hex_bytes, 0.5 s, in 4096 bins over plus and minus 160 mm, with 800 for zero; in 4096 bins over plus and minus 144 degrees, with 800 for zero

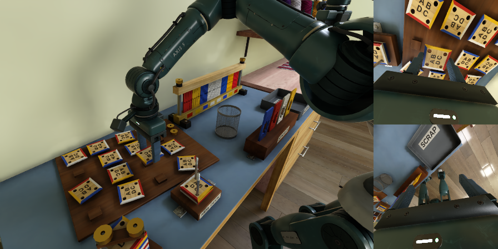R 517 138 782, 0 100 0, 96 0 29, 110. L -102 367 431, -1 100 0, -67 -1 74, 58. Base. Camera 439, 1 53 84, 100 -2 0

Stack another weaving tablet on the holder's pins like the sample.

80080080080080080000088B3024DB8008007D08F9800800800
